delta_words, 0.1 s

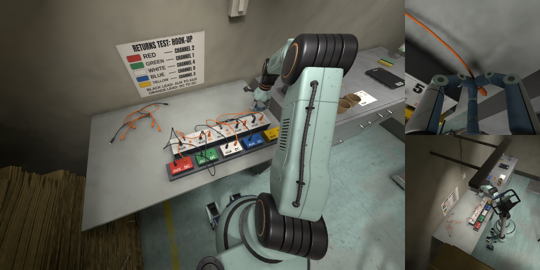R 322 603 560, 3 100 -8, 84 2 54, 0, tips 0 -2 132, 9 7 131, -7 4 131. Base. Camera 1503, 0 85 53, 100 0 0

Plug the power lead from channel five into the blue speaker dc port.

R up 10 near 1 tipaway 0 open 11t500517485i480487481m522487478
